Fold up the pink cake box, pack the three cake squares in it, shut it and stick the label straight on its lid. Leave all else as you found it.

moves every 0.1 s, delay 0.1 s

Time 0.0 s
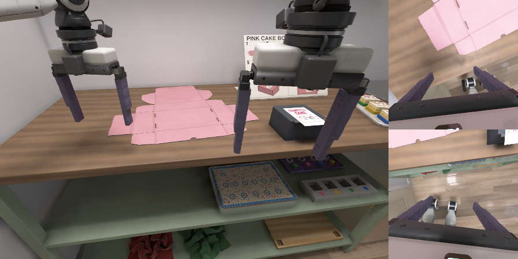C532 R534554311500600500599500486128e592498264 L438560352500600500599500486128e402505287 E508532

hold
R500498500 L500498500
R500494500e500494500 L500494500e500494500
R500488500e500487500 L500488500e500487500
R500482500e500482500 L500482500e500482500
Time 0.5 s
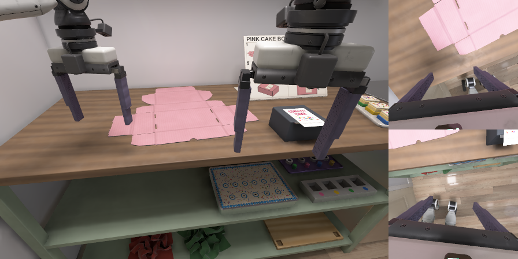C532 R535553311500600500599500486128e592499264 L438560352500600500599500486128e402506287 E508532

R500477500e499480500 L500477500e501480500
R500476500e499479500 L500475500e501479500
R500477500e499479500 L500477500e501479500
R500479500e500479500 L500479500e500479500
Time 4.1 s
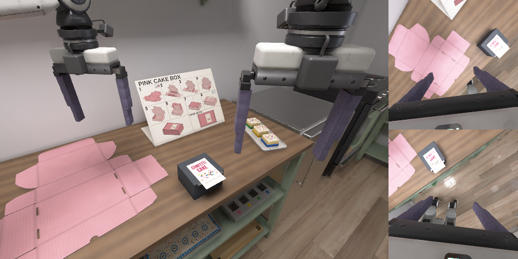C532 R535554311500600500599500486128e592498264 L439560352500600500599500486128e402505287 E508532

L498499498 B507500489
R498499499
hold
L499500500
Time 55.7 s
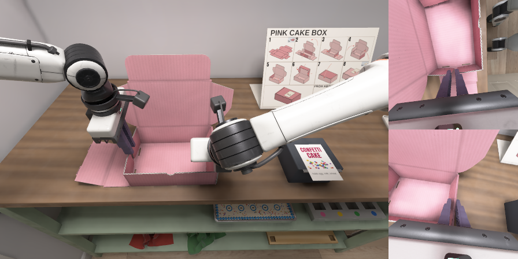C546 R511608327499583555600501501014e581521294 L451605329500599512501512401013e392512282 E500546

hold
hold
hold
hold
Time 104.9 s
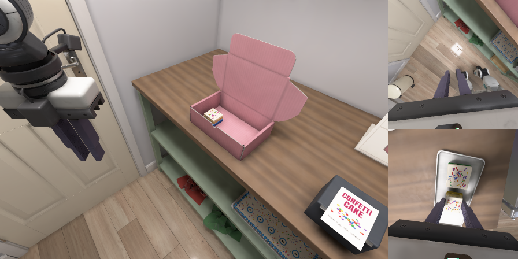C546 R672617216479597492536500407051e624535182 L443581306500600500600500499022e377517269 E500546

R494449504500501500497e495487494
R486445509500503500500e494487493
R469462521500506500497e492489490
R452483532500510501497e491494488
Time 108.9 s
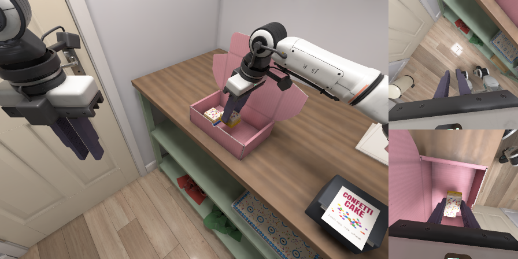C546 R529606362486597517424500435044e586550293 L443580305500600500600500499022e377517269 E500546

R499521500500501500528
R500509500
R500503500
hold
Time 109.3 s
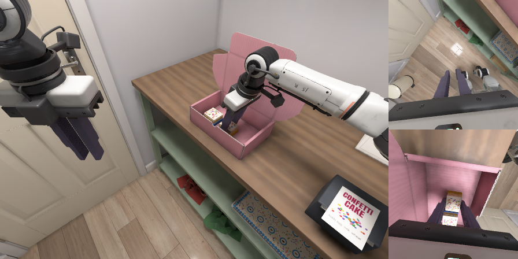C546 R529616362486597517423500436044e586554293 L443580305500600500600500499022e377517269 E500546

hold
hold
R500497500
R500481500
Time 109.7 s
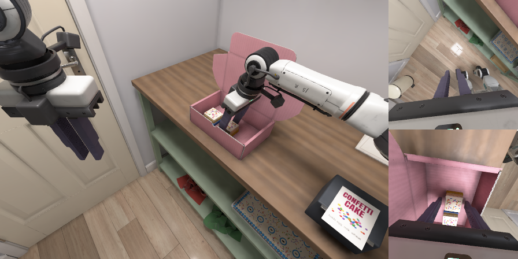C546 R529617362486597517423500436072e586554292 L443580305500600500600500499022e377517269 E500546

R499462499
R495448491
R494445480
R506456464499501500500
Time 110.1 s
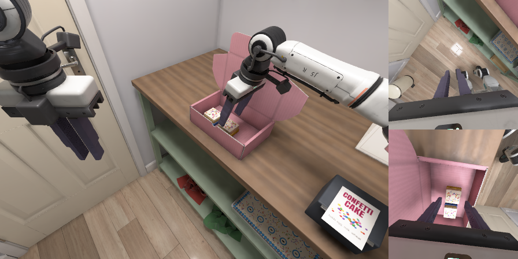C546 R528602361486597518423500436072e587548293 L443580305500600500600500499022e377517269 E500546

R521471449498502499506
R530479442497503499500
R531481441497503499500
R530481440497502499500
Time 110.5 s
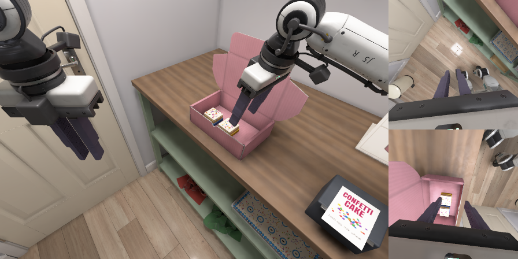C546 R533588344487598517422501437072e601543286 L443580305500600500600500499022e377517269 E500546

R530481440497502499500e536489468
R530481440496503499500
R531481441496503499500
R534484443496502498500
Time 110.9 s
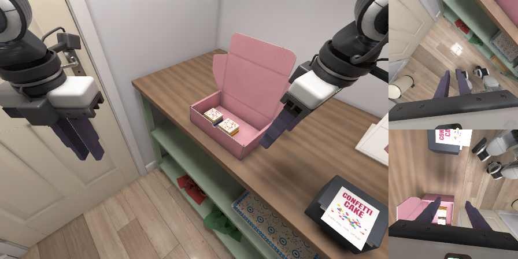C546 R547579315489598516419500441078e617540272 L443581306500600500600500499022e377517269 E500546

R539488445496502498500
R547497453497503499500
R555505461497503499500
R559510465496503499500
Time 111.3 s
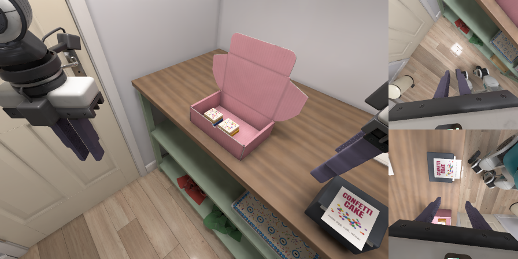C546 R561573294491599513417500444078e630537249 L443581305500600500600500499022e377517269 E500546

R560511467496503499500
R561511467497502498500e498493415
R561511467498502498500e488496424
R560511468498503498500
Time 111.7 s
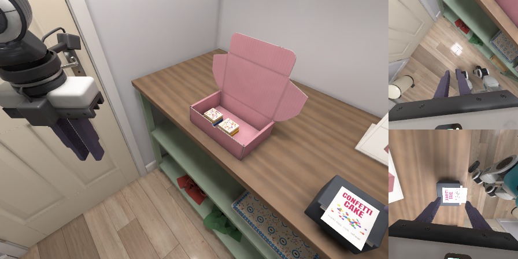C546 R590578277493599510415499448078e634534211 L443581306500600500600500499022e377517269 E500546

R560511469498503498500
R560511469498503498500
R561511468498503498500e482502467
R561511468498503498500
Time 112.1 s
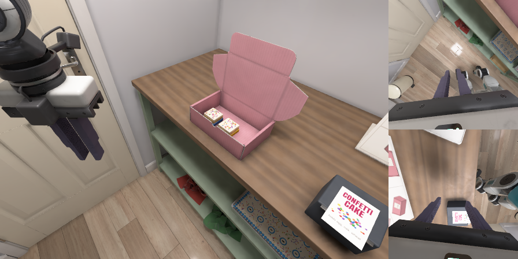C546 R616583263494600508413499451078e625532185 L443580306500600500600500499022e377517269 E500546

R561512469498503498500
R561512469497503497500
R561511469e496500495
R561511469498502498500e500502500
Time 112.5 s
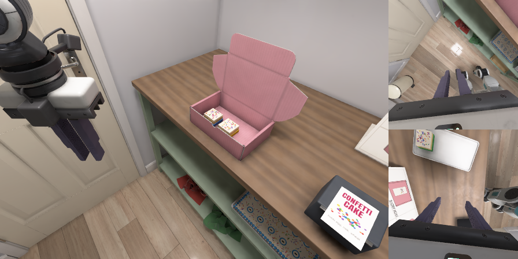C546 R642588249496600505411499455078e619533176 L443581306500600500600500499022e377517269 E500546

R562511468498503498500e503501504
R562511468498503497500e505500507
R561511469498503497500e510500514
R561512470497503497500e513499520
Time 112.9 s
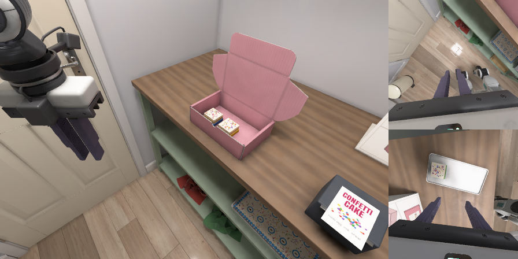C546 R665592236497600503409498458078e620533177 L443581306500600500600500499022e377517269 E500546

R557511472497503497500e515501524
R536507482
R513502495
hold
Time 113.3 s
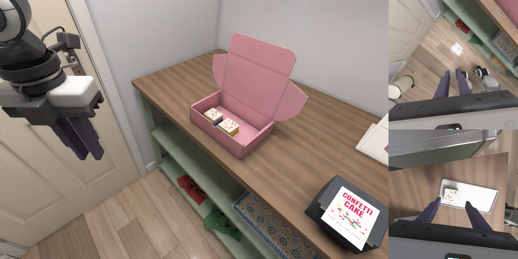C546 R689597222499600501408499462078e625533185 L443580306500600500600500499022e377517269 E500546

hold
hold
hold
R502518502500501500500
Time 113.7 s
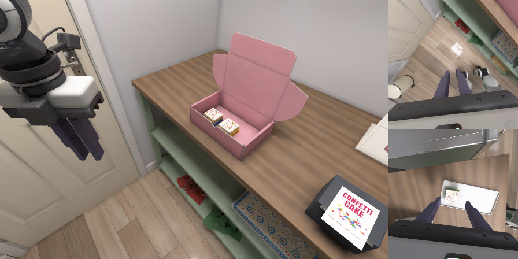C546 R690597222500600500408500462078e625533185 L443581306500600500600500499022e377517269 E500546

R502536503500502500500
R502539504500502500500
R502533503
R501527501e502510502
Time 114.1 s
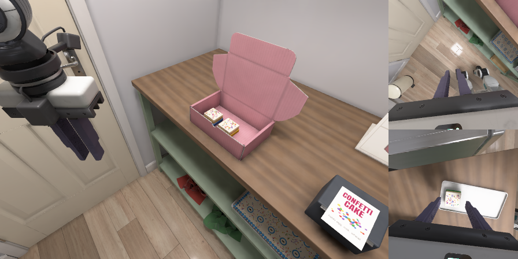C546 R691609223500600500407500464078e626536186 L443581305500600500600500499022e377517269 E500546

R500521500500500500497e501510501 Le499502500
R500512500
hold
hold
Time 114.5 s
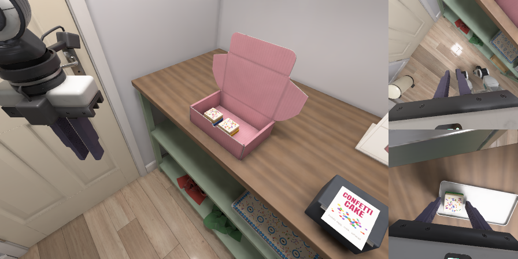C546 R691618224500600500407500464078e626539187 L443580306500600500600500499022e377517269 E500546

hold
R500500500500500500497
hold
R500500500500500500497
